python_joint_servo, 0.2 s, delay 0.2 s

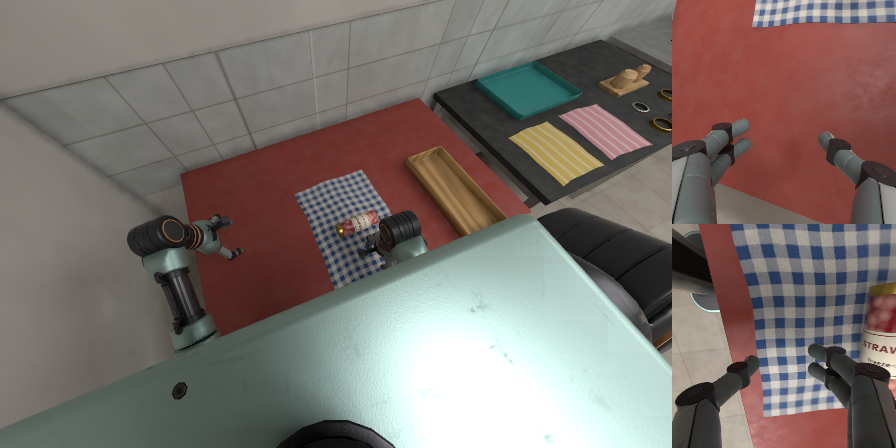R joints -29 -1 131 -1 -98 -1, 274 -234 61, 7 0 -100, 100 1 7, 52, tips 0 -35 146, 12 34 146, -12 34 146. L joints 1 -1 114 16 -97 12, 475 164 127, 30 -29 -91, -95 -17 -26, 74, tips 0 46 146, 12 -45 147, -12 -45 147. Torso joints 821. Base. Camera 110 -23 743, 42 -17 -89, -38 -93 0
right.servo_j([-0.503, -0.019, 2.294, -0.013, -1.717, -0.022])
right.gripper.move(0.052)
right.move_thumb(0.000, -0.035, 0.146)
right.move_index(0.012, 0.034, 0.146)
right.move_middle(-0.012, 0.034, 0.146)
left.servo_j([0.019, -0.026, 1.998, 0.275, -1.696, 0.204])
left.gripper.move(0.074)
left.move_thumb(0.000, 0.046, 0.146)
left.move_index(0.012, -0.045, 0.147)
left.move_middle(-0.012, -0.045, 0.147)
torso.move(0.821)
base.move(0.000, 0.000, 0.000)

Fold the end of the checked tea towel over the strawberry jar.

right.servo_j([-0.464, -0.042, 2.148, -0.039, -1.679, -0.042])
right.gripper.move(0.035)
right.move_thumb(0.000, -0.021, 0.142)
right.move_index(0.012, 0.023, 0.144)
right.move_middle(-0.012, 0.023, 0.144)
left.gripper.move(0.075)
